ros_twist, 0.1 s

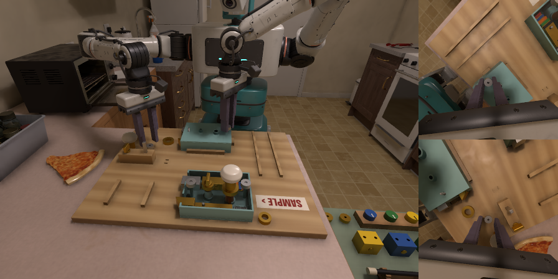R 428 -221 951, 0 0 -100, 87 -49 0, 34. L 330 15 979, 0 0 -100, 91 -42 0, 23. Base. Camera 968 95 1331, -83 -18 -53, -22 98 0

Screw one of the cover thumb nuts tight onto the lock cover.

right_twist: {linear: {x: 0.000, y: 0.000, z: 0.000}, angular: {x: 0.00, y: 0.00, z: 0.00}}
right_gripper: {position: 0.034}
left_twist: {linear: {x: 0.000, y: 0.000, z: 0.000}, angular: {x: 0.00, y: 0.00, z: 0.00}}
left_gripper: {position: 0.017}
cmd_vel: {linear: {x: 0.000, y: 0.000}, angular: {z: 0.00}}
